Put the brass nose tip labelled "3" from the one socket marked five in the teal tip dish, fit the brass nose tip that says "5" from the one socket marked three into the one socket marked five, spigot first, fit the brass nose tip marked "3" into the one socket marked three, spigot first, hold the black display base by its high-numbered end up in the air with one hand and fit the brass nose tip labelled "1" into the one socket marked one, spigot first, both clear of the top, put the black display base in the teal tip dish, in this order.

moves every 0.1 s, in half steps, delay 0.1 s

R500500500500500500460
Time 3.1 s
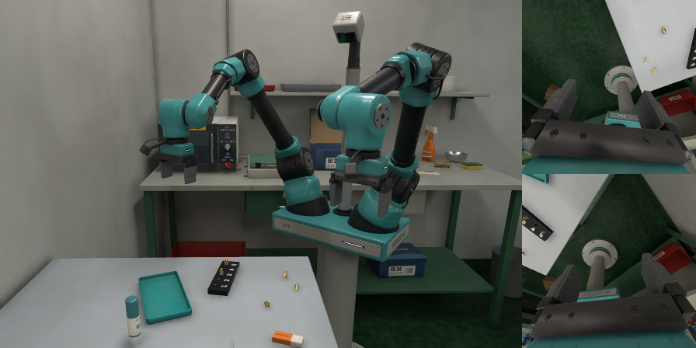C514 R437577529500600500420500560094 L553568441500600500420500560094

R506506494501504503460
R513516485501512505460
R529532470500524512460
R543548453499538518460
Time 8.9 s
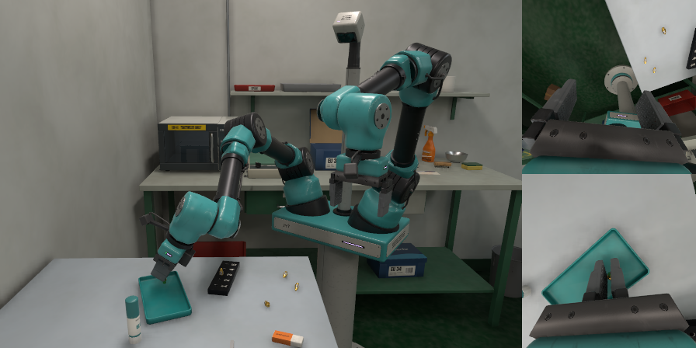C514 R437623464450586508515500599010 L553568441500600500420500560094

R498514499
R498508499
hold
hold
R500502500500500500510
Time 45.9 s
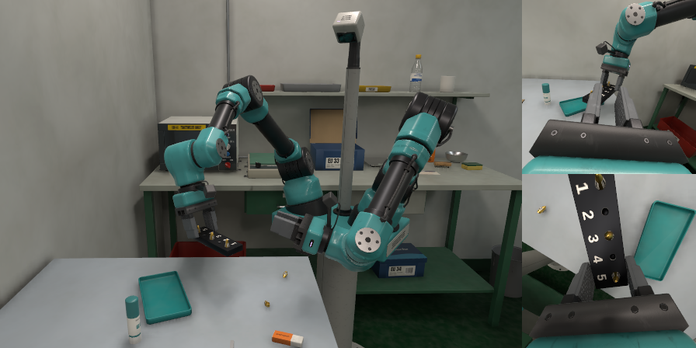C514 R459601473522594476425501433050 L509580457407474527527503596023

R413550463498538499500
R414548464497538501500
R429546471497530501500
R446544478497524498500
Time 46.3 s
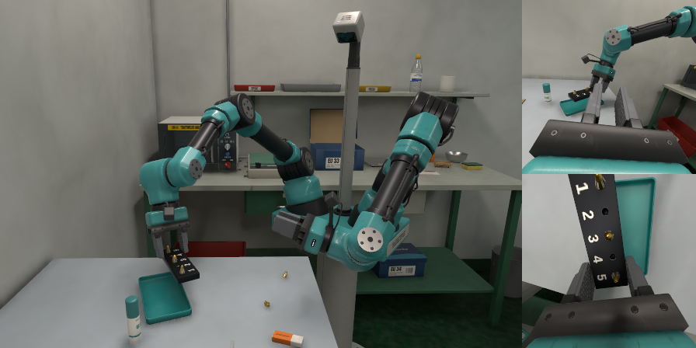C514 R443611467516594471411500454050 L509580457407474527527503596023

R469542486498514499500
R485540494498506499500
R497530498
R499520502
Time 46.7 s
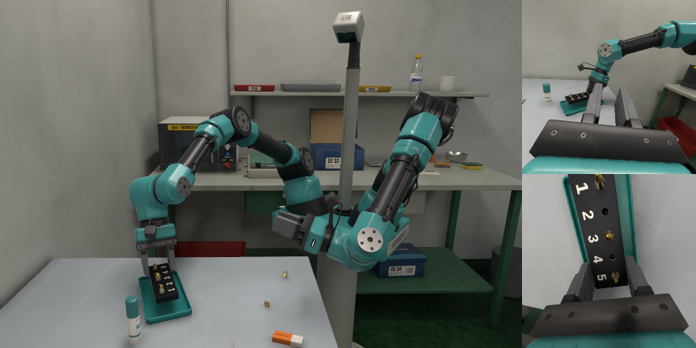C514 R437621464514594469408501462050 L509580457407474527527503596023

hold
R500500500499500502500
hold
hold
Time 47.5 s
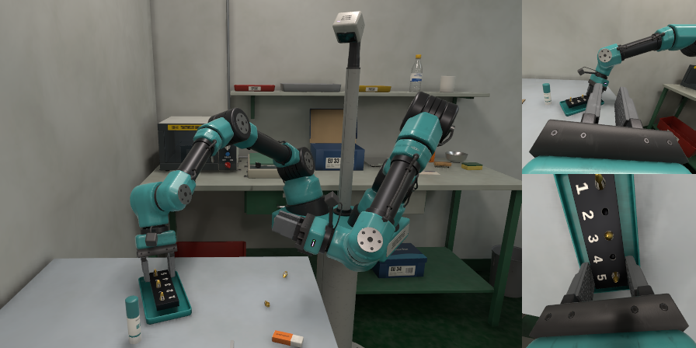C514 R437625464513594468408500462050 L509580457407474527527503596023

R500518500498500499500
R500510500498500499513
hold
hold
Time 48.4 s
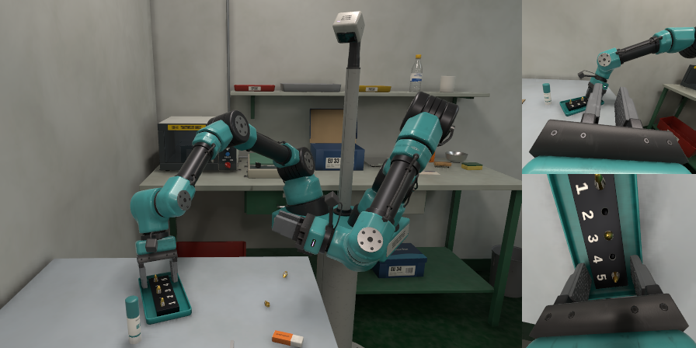C514 R437628464514594468408500462063 L509580457407474527527503596023

R500488500
R500472500
R500448500
R500430500
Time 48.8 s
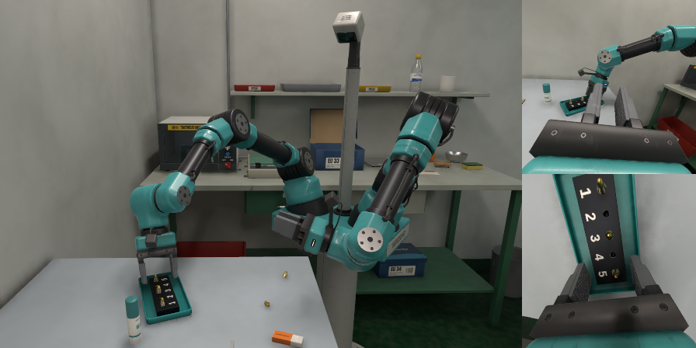C514 R437622464514594468408500462063 L509580457407474527527503596023

R500420500
R500422500
R500444500
R500466500
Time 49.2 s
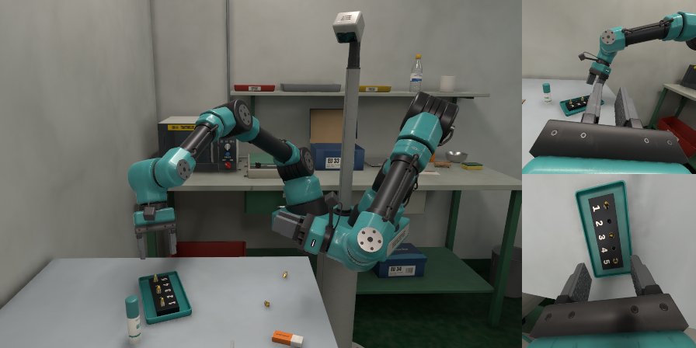C514 R437606464514594467408500462063 L509580457407474527527503596023

R500484500
hold
hold
hold
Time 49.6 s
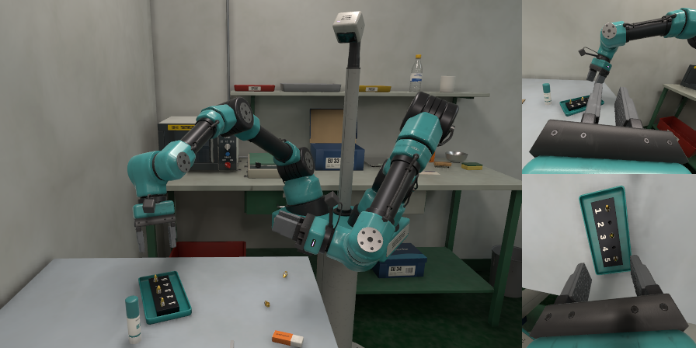C514 R437604464514594468408500462063 L509580457407474527527503596023

hold
hold
hold
hold
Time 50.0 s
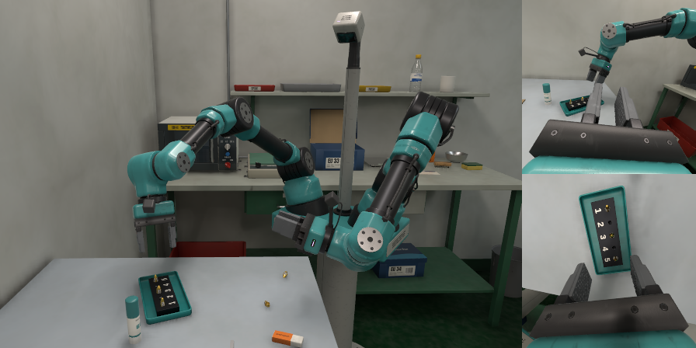C514 R437604464514594468408500462063 L509580457407474527527503596023

hold
hold
hold
hold
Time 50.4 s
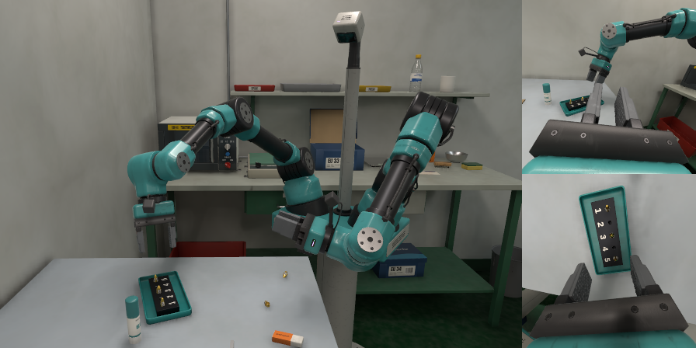C514 R437604464514594468408500462063 L509580457407474527527503596023

done
